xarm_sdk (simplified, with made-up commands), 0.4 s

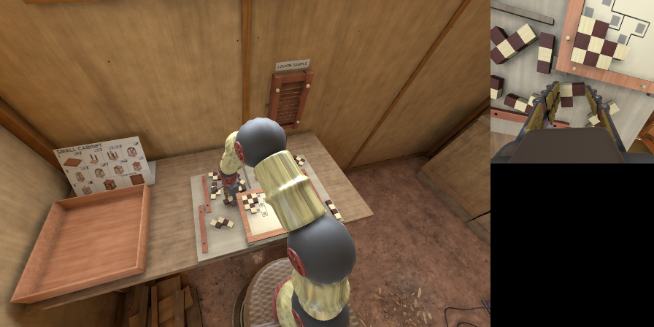R 545 164 63, 0 0 -100, -93 -36 0, 54. Base. Camera 55 181 969, 62 -12 -77, -18 -98 0
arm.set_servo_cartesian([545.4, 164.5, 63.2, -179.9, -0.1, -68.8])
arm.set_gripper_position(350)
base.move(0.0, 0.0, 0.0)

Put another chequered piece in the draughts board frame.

arm.set_servo_cartesian([549.2, 118.1, 92.9, -180.2, 0.1, -55.4])
arm.set_gripper_position(294)
